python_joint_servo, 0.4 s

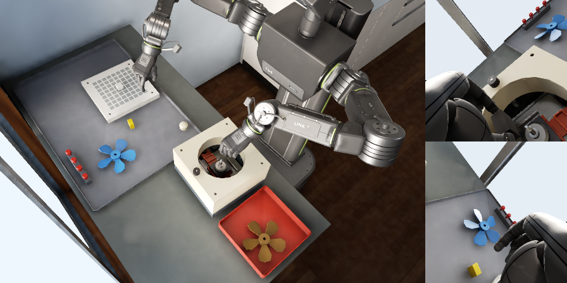R joints 117 74 -106 116 83 -63 30, 502 -290 207, 0 0 -100, 97 26 0, 32, tips 13 9 104, 12 69 105, 6 37 62, -8 34 55, -17 33 50. L joints 122 42 -114 126 72 -59 83, 470 76 187, -2 -10 -99, -98 19 0, 13, tips 13 -21 104, 12 -57 105, 5 -38 53, -9 -35 48, -18 -34 44. Torso joints 625. Base. Camera 920 417 1138, -39 -36 -85, -73 68 5
right.servo_j([2.047, 1.287, -1.855, 2.022, 1.454, -1.098, 0.528])
right.gripper.move(0.032)
right.move_thumb(0.013, 0.009, 0.104)
right.move_index(0.012, 0.069, 0.105)
right.move_middle(0.006, 0.037, 0.062)
right.move_ring(-0.008, 0.034, 0.055)
right.move_little(-0.017, 0.033, 0.050)
left.servo_j([2.135, 0.734, -1.996, 2.199, 1.249, -1.028, 1.441])
left.gripper.move(0.013)
left.move_thumb(0.013, -0.021, 0.104)
left.move_index(0.012, -0.057, 0.105)
left.move_middle(0.005, -0.038, 0.053)
left.move_ring(-0.009, -0.035, 0.048)
left.move_little(-0.018, -0.034, 0.044)
torso.move(0.625)
base.move(0.000, 0.000, 0.000)

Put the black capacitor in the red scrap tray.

right.servo_j([2.047, 1.286, -1.855, 2.021, 1.453, -1.099, 0.528])
right.move_thumb(0.012, 0.009, 0.104)
right.move_ring(-0.008, 0.034, 0.056)
left.servo_j([2.175, 1.170, -2.087, 2.231, 1.388, -0.919, 0.837])
left.gripper.move(0.000)
left.move_thumb(0.014, -0.034, 0.101)
left.move_index(0.015, -0.044, 0.101)
left.move_middle(0.005, -0.037, 0.054)
left.move_ring(-0.009, -0.036, 0.047)
left.move_little(-0.018, -0.034, 0.043)
